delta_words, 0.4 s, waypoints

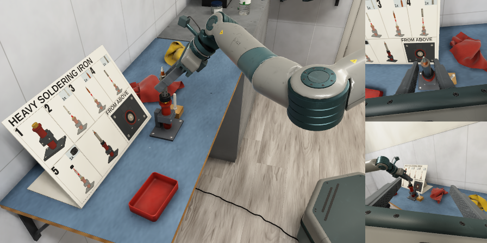R 311 389 1155, -94 7 -34, -30 29 91, 128. L -85 532 835, -67 72 17, 24 0 97, 40. Camera 721, -3 64 77, 100 4 0

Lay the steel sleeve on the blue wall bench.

R right 0 tipaway 0 L right 0 tipaway 0 close 21
